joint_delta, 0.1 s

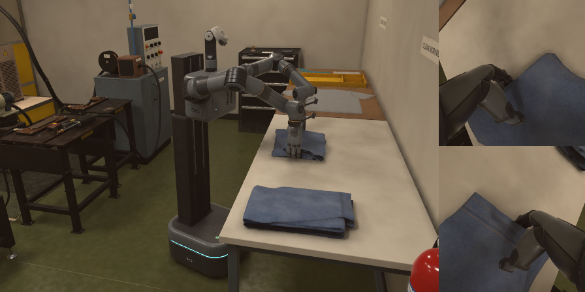R joints 107 34 -109 96 106 -62 146, 551 29 857, -17 50 -85, 28 -80 -53, 69, tips 17 4 123, 27 90 124, 6 90 125, -16 90 121. L joints 72 93 -87 111 -88 73 -38, 463 286 857, 18 -50 -85, 27 -80 53, 69, tips 16 -4 124, 27 -89 125, 6 -89 125, -16 -89 121. Torso joints 592. Base. Camera 1234 -1625 1590, -53 76 -37, 82 57 -2

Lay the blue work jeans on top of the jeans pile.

R499497501498501501501499t500500500i500499500m500499500r500499500 L499498500499502497500500t500499500i500500500m500501500r500500500 B500500500
